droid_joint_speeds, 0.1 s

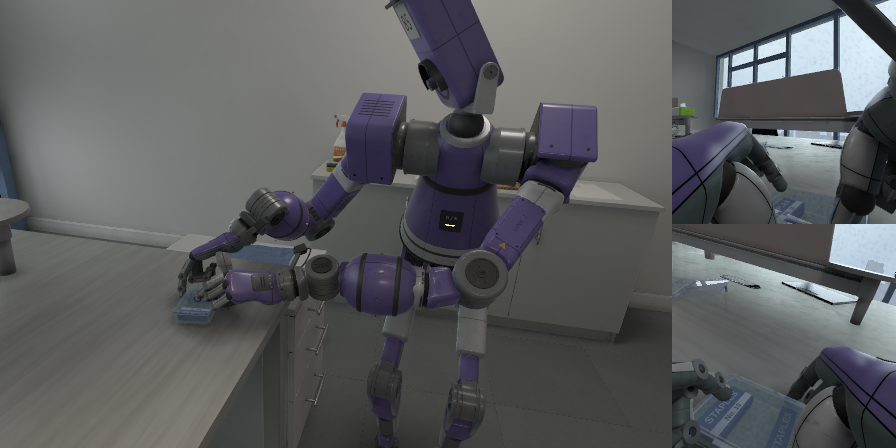R joints 9 31 33 134 12 -81 71, 389 -463 18, 38 4 -92, 36 -93 11, 42, tips 18 8 124, 15 86 125, 6 44 67, -10 40 59. L joints 80 -19 -86 65 -25 -24 108, 420 -421 33, 3 -80 -60, -76 38 -53, 26, tips 15 -18 124, 15 -75 125, 6 -43 74, -10 -40 66. Torso joints 296. Camera 1025 3 459, -90 -27 -34, -30 95 5

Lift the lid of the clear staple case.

[-0.02, -0.03, -0.02, 0.01, -0.03, 0.01, 0.01, 0.72, 0.000, 0.000, 0.000, 0.000, 0.000, 0.000, 0.000, 0.000, 0.000, 0.000, 0.000, 0.000, 0.02, -0.02, 0.00, -0.03, 0.02, 0.00, 0.00, 0.73, 0.000, 0.000, 0.000, 0.000, 0.000, 0.000, 0.000, 0.000, 0.000, 0.000, 0.000, 0.000, 0.000]
